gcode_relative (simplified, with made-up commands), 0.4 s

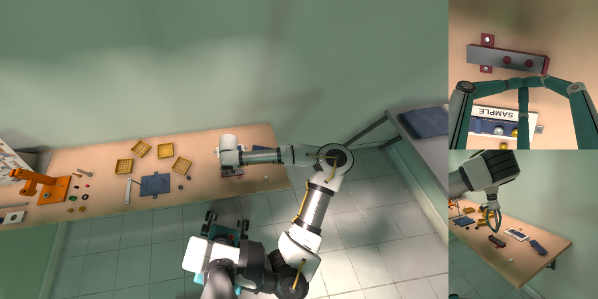R 455 64 69, 1 0 -100, 0 100 0, 0, tips 0 -6 199, 5 3 200, -6 3 200. Base. Camera 149 10 955, 42 10 -90, 22 -98 0

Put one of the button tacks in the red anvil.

G91 G1 X-12.8 Y-0.5 Z-0.1
